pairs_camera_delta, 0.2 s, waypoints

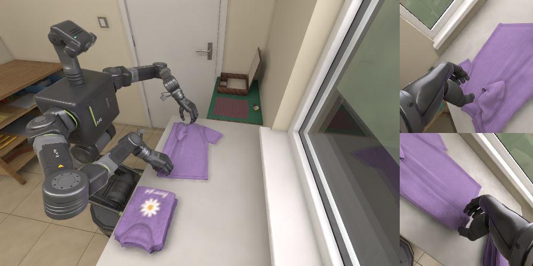R -183 176 881, -1 75 66, 100 0 1, 39, tips 15 20 124, 21 74 125, 4 73 125, -12 72 121, -27 75 109. L -72 -75 1059, -2 75 66, -88 -32 34, 38, tips 15 -20 124, 21 -73 125, 4 -73 125, -12 -74 122, -28 -75 110. Base. Camera 749, 1 -75 -66

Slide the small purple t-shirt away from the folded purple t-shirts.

R: position x=+0 y=-1 z=+0 grip=-2 thumb thumb_x=+0 thumb_y=+0 thumb_z=+0 index index_x=+0 index_y=-1 index_z=+0 middle middle_x=+0 middle_y=+0 middle_z=+0 ring ring_x=+0 ring_y=+1 ring_z=+0 little little_x=+0 little_y=+0 little_z=+0 | L: position x=+0 y=+0 z=+0 grip=-1 thumb thumb_x=+0 thumb_y=+0 thumb_z=+0 index index_x=+0 index_y=+0 index_z=+0 middle middle_x=+0 middle_y=+0 middle_z=+1 ring ring_x=+0 ring_y=+0 ring_z=+0 little little_x=+0 little_y=+0 little_z=+0 | base forward=+0 left=+0 turn_left=+0.0
